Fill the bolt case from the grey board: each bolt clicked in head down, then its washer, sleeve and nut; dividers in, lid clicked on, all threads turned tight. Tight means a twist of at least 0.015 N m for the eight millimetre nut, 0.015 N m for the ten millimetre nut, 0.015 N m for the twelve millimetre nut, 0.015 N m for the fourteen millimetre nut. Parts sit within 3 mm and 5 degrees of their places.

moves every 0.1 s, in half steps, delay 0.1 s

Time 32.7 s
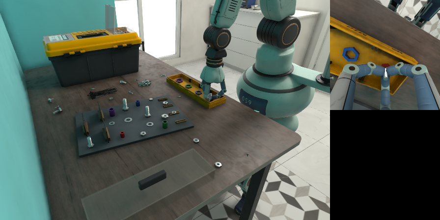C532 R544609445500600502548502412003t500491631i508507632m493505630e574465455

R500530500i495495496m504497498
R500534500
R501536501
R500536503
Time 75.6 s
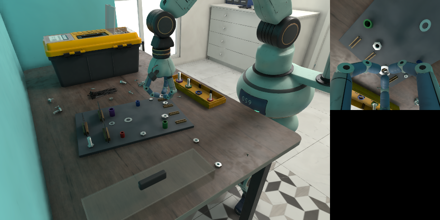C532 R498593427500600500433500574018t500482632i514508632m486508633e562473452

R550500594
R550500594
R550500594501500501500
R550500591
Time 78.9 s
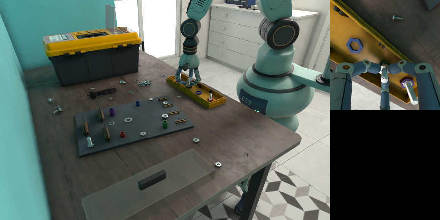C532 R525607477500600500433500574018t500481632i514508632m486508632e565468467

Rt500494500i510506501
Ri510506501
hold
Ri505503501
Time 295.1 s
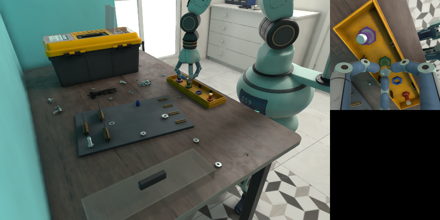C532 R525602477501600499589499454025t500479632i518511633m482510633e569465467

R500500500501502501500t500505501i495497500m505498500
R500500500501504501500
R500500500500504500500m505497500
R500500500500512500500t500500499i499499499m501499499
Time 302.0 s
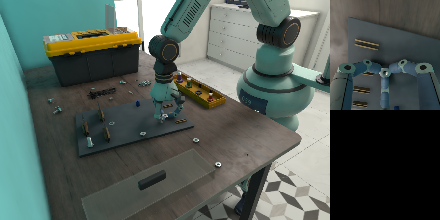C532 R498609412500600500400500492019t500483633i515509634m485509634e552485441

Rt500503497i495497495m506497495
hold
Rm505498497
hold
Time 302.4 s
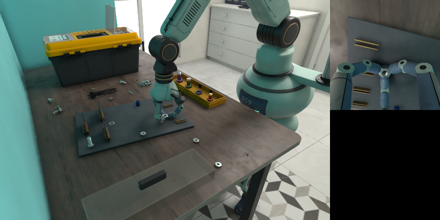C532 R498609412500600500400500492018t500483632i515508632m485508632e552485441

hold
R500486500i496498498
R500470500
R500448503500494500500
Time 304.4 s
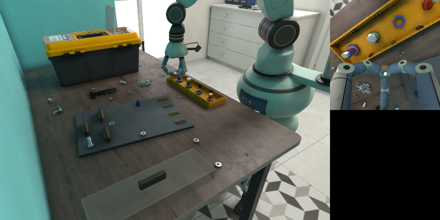C532 R511592472501600500455500411018t500483632i515508632m485508632e568466465

R516504580500462500500
R515508571503468500500i496497497m504497497
R512510559503478500500
R509514540501490499500
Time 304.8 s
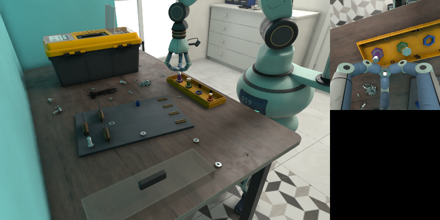C532 R515594490501600500480501402018t500483632i515508632m485508632e568466471

R506516523
R502510510
R500504503
hold
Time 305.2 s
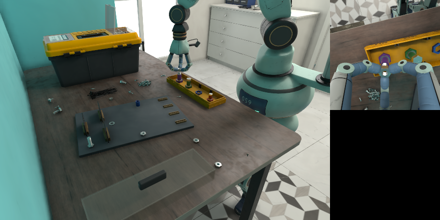C532 R515596493502600501482501402018t500483632i515508632m485508632e566467473

hold
R500502500501500501500
R500506500504498501500
R500506500
R500506500
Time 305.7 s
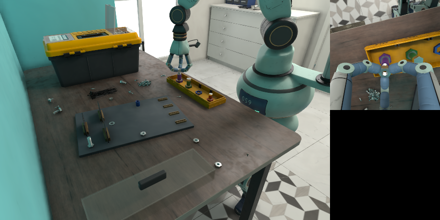C532 R515597493501600502482502402018t500483632i515508632m485508632e566467472

R500506500
R500504500
R500502500
hold
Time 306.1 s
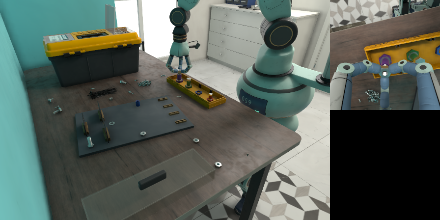C532 R515598493501600503482503402018t500483632i515508632m485508632e565467472

hold
R500502500499544501500t500504497i495497497m505496497
R500502500500588503500i494496497
R500500500503602503500
R500500500503602503500t500504498
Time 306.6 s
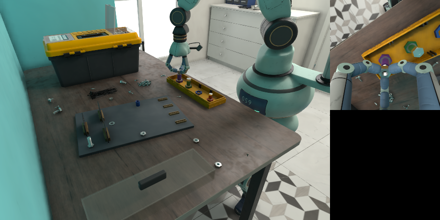C532 R515598493501600502444502417018t500483632i514508632m485508632e565467472

R500502500500604503500
R500502500500604503500
R500500500501604501500
R501500499501602501500
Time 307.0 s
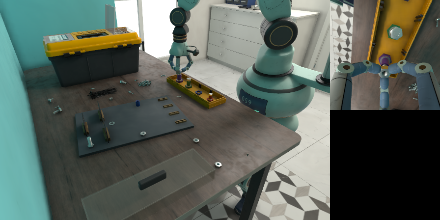C532 R515598493501600503401501490018t500483632i514508632m485507632e565467472

R501502499501602504500
R500502500501602504500
R500500500501604501500
R501500499501604501500
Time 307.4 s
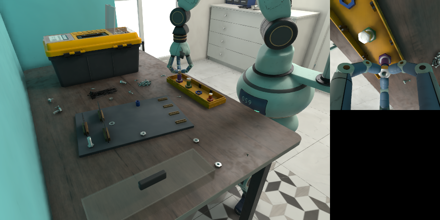C532 R515598493501600503421499562017t500483632i514508632m485507632e565467472

R501502499501604504500
R501502499501604504500
R501500499501604501500
R500502500501602501500
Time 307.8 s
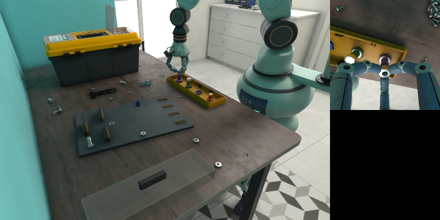C532 R515598493501600502488498599017t500483631i514508632m485508632e565467472

R500502500503604503500
R501500499503604503500
R501502499501602504500
R499502499501602504500
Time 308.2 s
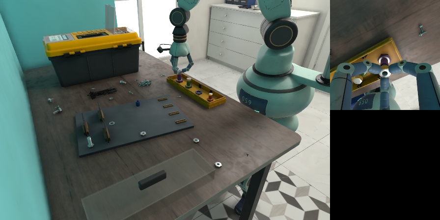C532 R515598493501600503561497579017t500483631i514508632m485508632e565467472

R499500499501602501500
R500502500501604501500
R500502500503604503500
R499500499503596503500
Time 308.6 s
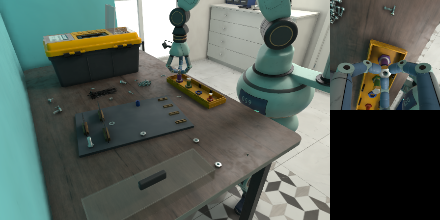C532 R515599493501600503599498514017t500483631i514508632m485508632e565468472

R499500499500560503500
hold
R500502500500502500500
hold
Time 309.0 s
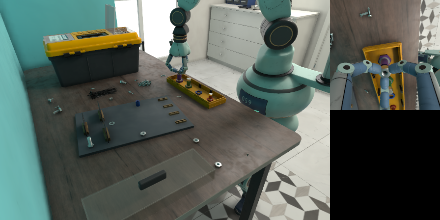C532 R515599493501600502599499487017t500483632i514508632m485508632e565468472

Rt500503499i496496497m504497498
Rt500501499i498499499m502499499
R499500499500496500500t500499500i501501500m499501500
R499500499500494500500t500497500i503502500m497502500
R500500500500488500500t500496500i504502500m496502500
R500500500500452497500
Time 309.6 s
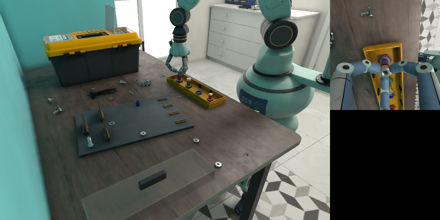C532 R515598493501600502600499490022t500481632i517509632m484509632e565467472

R500500500500412497500i502501500
R500500500499392499500i501501500m499501500
R500500500499390499500t500499501
R500500500499390496500
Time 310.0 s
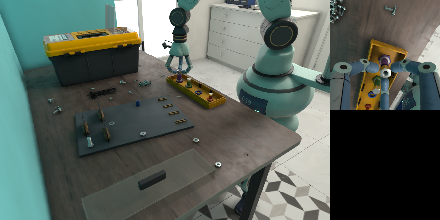C532 R515598493501600503585498552028t500478632i519511632m481510632e565467472

R500500500499390496500m499501501
R500500500497388497500
R500498500499390499500
R500500500499390499500
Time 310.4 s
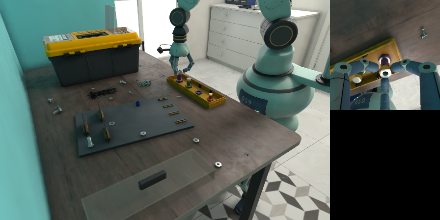C532 R515598493501600502519497598029t500477633i519511632m480511633e565467472

R500500500497390497500
R500500500499390496500
R500500500500390497500
R500500500499390499500
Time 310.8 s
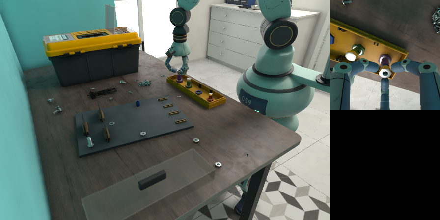C532 R515598493501600503440498580029t500477633i519511632m480511633e565467472

R500500500497390497500
R500500500499390496500
R500500500500390497500
R500500500499392499500
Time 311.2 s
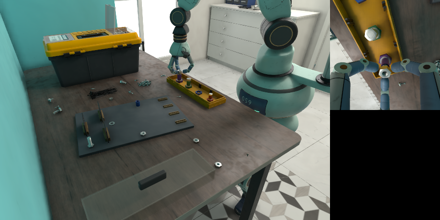C532 R515598493501600502402500521029t500477633i519511632m480511633e565467472

R500500500497392497500
R500500500499388496500
R500500500500388497500
R500500500499390499500
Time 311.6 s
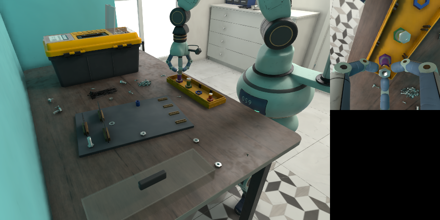C532 R515598493501600502425502434029t500477633i519511632m480511633e565467472

R500500500499392499500
R500500500500390497500
R500500500500390497500
R500500500499390496500
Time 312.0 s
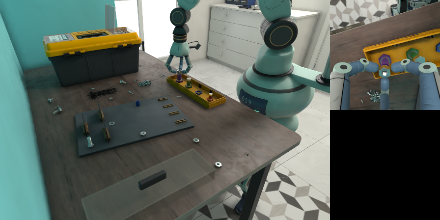C532 R515598493501600502488502401029t500477633i519511632m480511633e565467472

R500500500499390496500
R500500500499390499500
R500500500499398499500
R500500500499436499500
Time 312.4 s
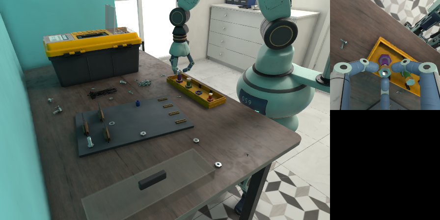C532 R515598493501600502572501430029t500477633i519511632m480511633e565467472

hold
hold
R501500501500500500500
hold
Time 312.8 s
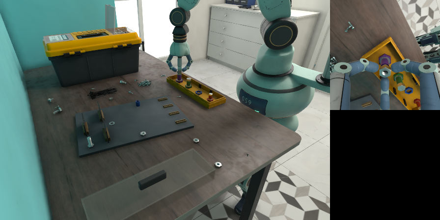C532 R515598493501600502584500445029t500477633i519511632m480511633e565467472

R500500500
Rt500505500i496498500m505498500
R500500500500502500500
R500500500500504500500t500505500i496498500m505497500
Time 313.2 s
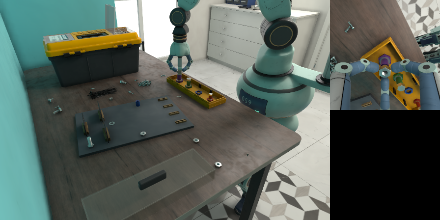C532 R515598493501600502583500445024t500480633i517510633m483510633e565467472

R500500500500506500500t500499500i500500499m505497500
R500500500500512500500t500501498i497498498m503498498
R500500500501548501500t500503497i495497496m505497496
R500502500501588501500
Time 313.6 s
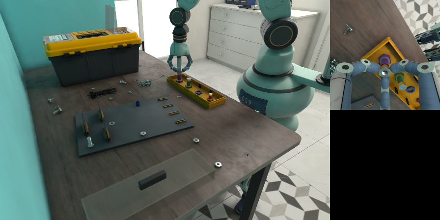C532 R515598493501600502578500437022t500480633i517510633m485509633e565467472

R500500500501606501500t500504498i495497497
R499500501501610501500i495496497m505497496
R499500501503612503500t500504498i495496497m506497496
R500498500503610503500t500504498i494495497
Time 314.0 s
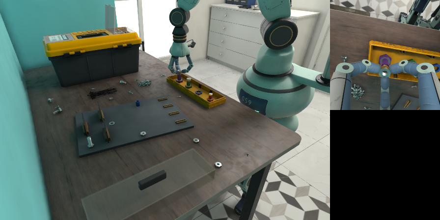C532 R515599493501600502510502401020t500482632i516509631m485508632e565468472

R500498500501610504500
R500500500500610503500i495496497
R500500500501610501500
R500500500501610501500
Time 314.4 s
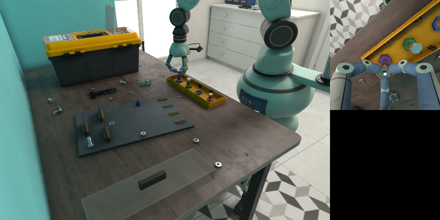C532 R515599493501600502434502425019t500482632i515509632m485508632e565468472

R500500500501610504500
R500500500501612504500
R500500500501612501500
R500500500501610501500
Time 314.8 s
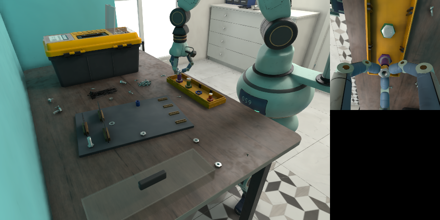C532 R515599493501600502400501499019t500482632i515509631m485508632e565468472

R501500499501610501500
R501500499501610504500
R500500500501612504500
R500500500501610501500
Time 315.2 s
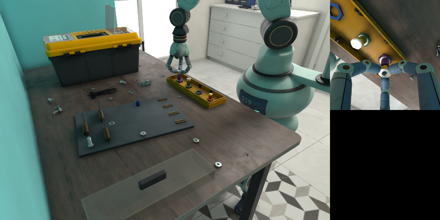C532 R515599493501600502440499580019t500482632i515508631m485508632e565468473

R500500500501610501500
R501500499503610503500
R500498497503610503500
R499500499503610503500
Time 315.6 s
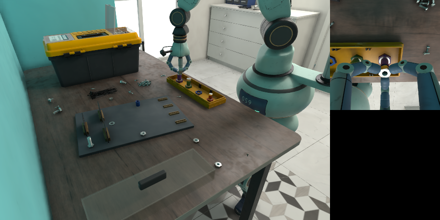C532 R515599493501600502518498598019t500482632i515509632m485509632e565468472

R500500500501610504500m506496496
R500500500501610504500
R499500499501610501500
R499500499501610501500
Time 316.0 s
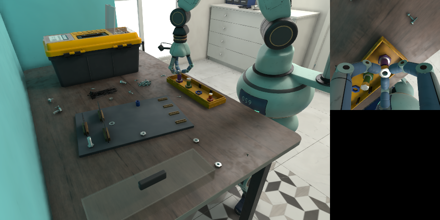C532 R515599493501600502579498562019t500482632i515508632m485509632e565468472

R499500499503612503500i495496497
R500500500503602503500
R500500500501564501500
hold
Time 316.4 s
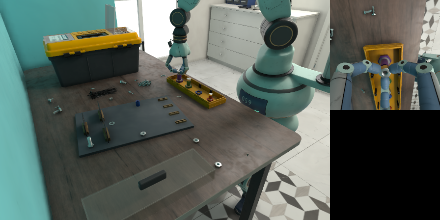C532 R515599493501600503599499487019t500482632i515508632m485508632e565468472

hold
hold
R497498500500498500500t500502499i497498498m503499498
R497498500500496500500t500499500i499500500m501500500
R500500500500494500500t500498500i502501500m498501500
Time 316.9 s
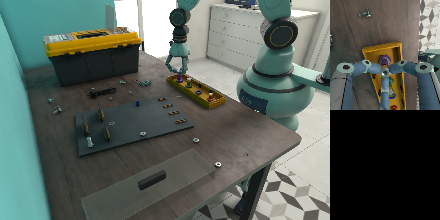C532 R515599493501600502599499486019t500482632i515508632m485508632e565468472

R500500500500488500500t500496500i503502500m496502500
R500500500499452499500
R500500500499412499500i502501500m498501500
R500500500499392499500m498501500
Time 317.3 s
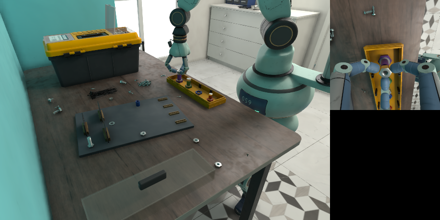C532 R515599493501600502600499503025t500479632i518510632m482510632e565468472

R500500500499390496500i501501500
R500500500499390496500t500499501
R500500500497390497500m499501501
R500498500499388499500
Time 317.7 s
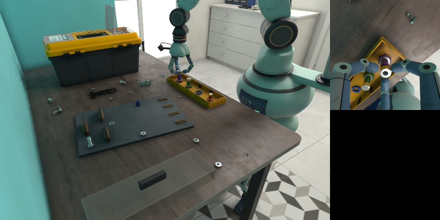C532 R515599493501600502566497575028t500478632i519511632m481511632e564468472

R500500500499390499500
R500500500499390496500
R500500500499390496500
R500500500497390497500
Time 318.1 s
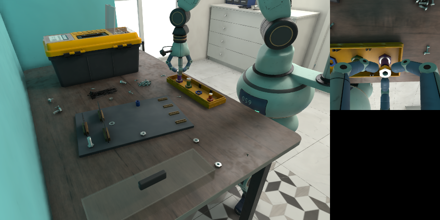C532 R515599493501600502489498599029t500477633i519511632m480512633e565468472

R500500500499390499500
R500500500499390499500
R500500500497390497500
R500500500499390496500
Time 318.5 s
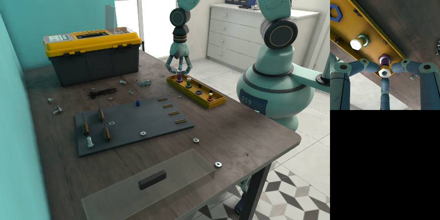C532 R515599493501600502419499559029t500477633i519511632m480512633e565468472

R500500500500388497500
R500500500499388499500
R500500500497390497500
R500500500499392496500
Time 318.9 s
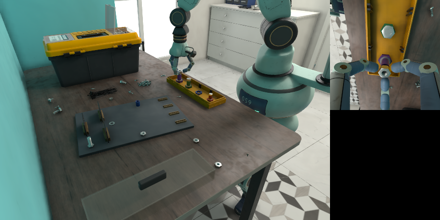C532 R515599493501600502402501479029t500477633i519511632m480512633e565468472

R500500500500390497500
R500500500499388499500
R500500500497390497500
R500500500499392496500
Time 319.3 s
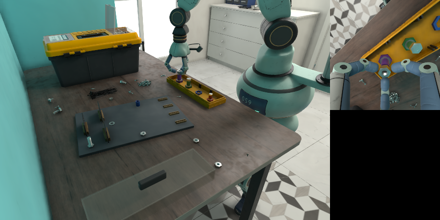C532 R515599493501600502459502409029t500477633i519511632m480512633e565468472

R500500500500390497500
R500500500499390499500
R500500500499390499500
R500500500499388499500
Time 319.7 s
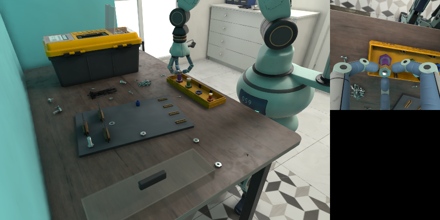C532 R515599493501600502529502404029t500477633i519511632m480512633e565468472

R500500500500396497500
R500500500500436497500
hold
hold
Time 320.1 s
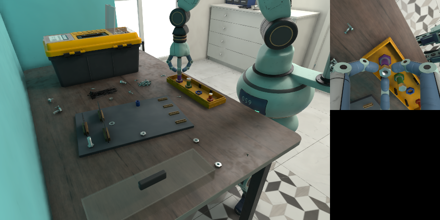C532 R515599493501600503584500446029t500477633i519511632m480512633e565468472

R500500500500500500500
hold
Rt500505500i496497500m504497500
R500500500500502500500
R500500500500504500500t500505500m505497500
R500500500500506500500t500499500i501500500m505497500
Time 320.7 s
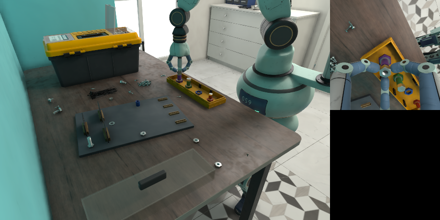C532 R515599493501600503584500446024t500481633i517510633m482510633e565468472

R500500500500512500500t500499499i499499499m501500499
R500500500500548503500t500502498i496498497m503498497
R501500501500588503500t500504498i493497497m505497496
R501500501501606501500t500503499i495497498m504498498
